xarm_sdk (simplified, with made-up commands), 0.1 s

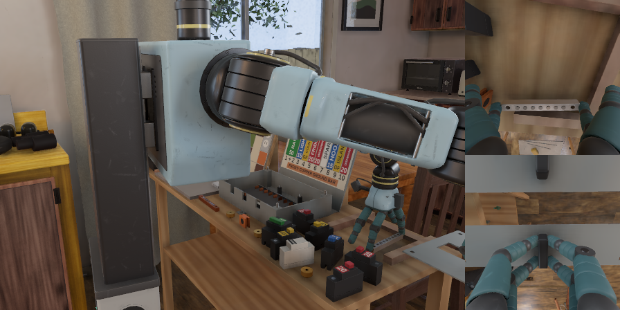R 539 -278 71, 0 0 -100, 16 -99 -1, 7, tips 19 -11 130, 19 13 131, -19 13 130, -19 -11 130. L 516 -9 28, 0 0 -100, 96 28 0, 112, tips 19 92 115, 19 -92 115, -19 -73 127, -19 67 131. Base. Camera -160 -743 497, 35 90 -26, 93 -36 -2
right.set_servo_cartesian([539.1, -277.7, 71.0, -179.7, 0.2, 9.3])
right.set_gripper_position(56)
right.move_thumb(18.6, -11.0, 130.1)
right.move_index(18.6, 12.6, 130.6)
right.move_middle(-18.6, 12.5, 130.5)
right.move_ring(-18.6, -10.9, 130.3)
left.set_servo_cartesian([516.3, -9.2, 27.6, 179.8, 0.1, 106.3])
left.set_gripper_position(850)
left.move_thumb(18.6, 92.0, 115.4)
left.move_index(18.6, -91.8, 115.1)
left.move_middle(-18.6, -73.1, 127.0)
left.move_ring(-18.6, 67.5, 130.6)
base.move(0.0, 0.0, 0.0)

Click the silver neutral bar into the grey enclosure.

right.set_servo_cartesian([529.1, -221.2, 70.9, -179.7, -0.6, 9.3])
right.set_gripper_position(0)
right.move_thumb(18.6, 17.1, 113.1)
right.move_index(18.6, -30.3, 94.7)
right.move_middle(-18.6, -30.4, 95.5)
right.move_ring(-18.6, 29.8, 97.5)
left.set_servo_cartesian([512.3, 14.6, 89.4, 180.1, 0.1, 114.2])
left.move_thumb(18.6, 92.1, 115.2)
left.move_index(18.6, -92.1, 114.9)
left.move_middle(-18.6, -60.0, 132.4)
left.move_ring(-18.6, 53.0, 135.3)
